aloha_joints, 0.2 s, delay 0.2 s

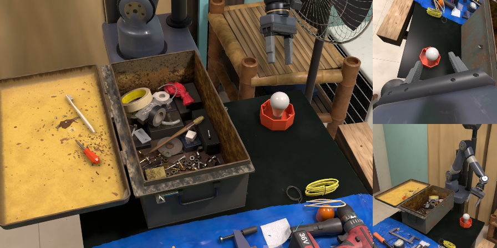R joints -70 31 100 -56 56 75, 352 346 178, 69 -12 -71, 32 -83 45, 70. Torso joints 444. Camera 1431 -206 1063, -70 18 -69, 25 97 0
[-1.215, 0.537, 1.737, -0.979, 0.981, 1.315, 0.63, 0.444]

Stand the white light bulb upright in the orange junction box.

done
